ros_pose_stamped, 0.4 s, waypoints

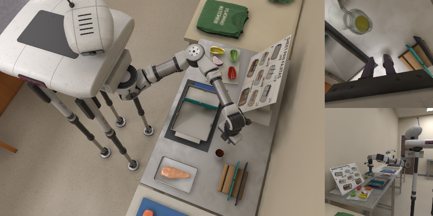R 769 -29 111, -1 0 -100, 86 -51 -1, 27. Base. Camera 722 -508 1361, -23 38 -90, 93 37 -8
pose: {position: {x: 0.7689, y: -0.0292, z: 0.1107}, orientation: {x: -0.870, y: -0.494, z: 0.006, w: 0.003}}
gripper: {position: 0.0270}
base: {forward: 0.0000, left: 0.0000, turn_left: 0.000}

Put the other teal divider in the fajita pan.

pose: {position: {x: 0.8505, y: -0.1328, z: 0.1039}, orientation: {x: -0.713, y: -0.702, z: 0.002, w: -0.002}}
base: {forward: -0.0001, left: 0.0002, turn_left: 0.000}
